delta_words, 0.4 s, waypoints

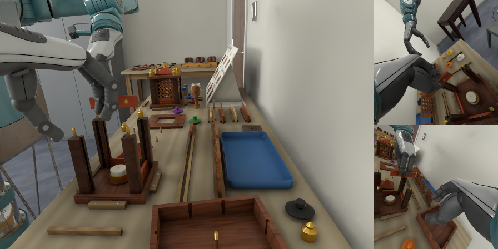R -145 95 300, 5 93 36, 78 -26 56, 47, tips 15 16 124, 24 78 126, 6 78 126. L -166 112 493, 8 100 -5, -11 6 99, 1, tips 15 -37 124, 24 -54 125, 6 -53 125. Base. Camera 1153, -2 34 94, 100 5 0

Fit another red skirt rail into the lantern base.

R right 0 open 1t500500500i500501500m500501500 L left 26 down 31 near 34 cw 14 close 1t501488496i499505498m499506496 B500500500
